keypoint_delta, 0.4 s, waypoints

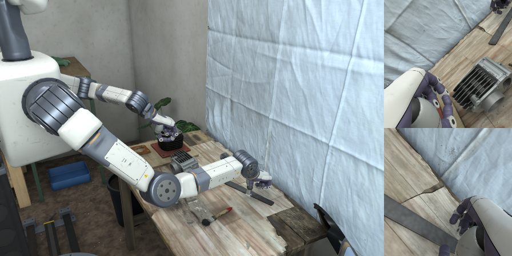R 244 746 1000, 4 100 3, 70 -5 72, 22, tips 16 21 107, 17 73 108, 6 44 74, -10 40 66, -22 39 60. L -104 616 1178, 4 100 3, -94 5 -35, 0, tips 17 -39 106, 20 -51 108, 7 -44 68, -10 -41 61, -21 -40 55. Base. Camera 764, 0 42 91, 100 0 0

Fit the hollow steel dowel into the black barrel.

R425364536503500490492501509t500500500i500500500m500500500r500500500l500500500 L500500500496500498504500502t500499499i499502499m500500500r500500500l500500500
